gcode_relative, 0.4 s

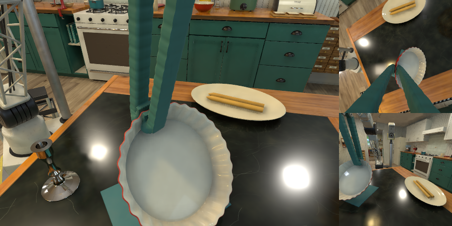R 825 317 208, -20 -4 -98, 96 21 -21, 4. Camera 1130 172 447, -69 44 -57, 54 84 0

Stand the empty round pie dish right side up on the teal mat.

G91 G1 X-4.6 Y-8.4 Z-45.4 A1.8 B-7.7 C-2.8 S0.4
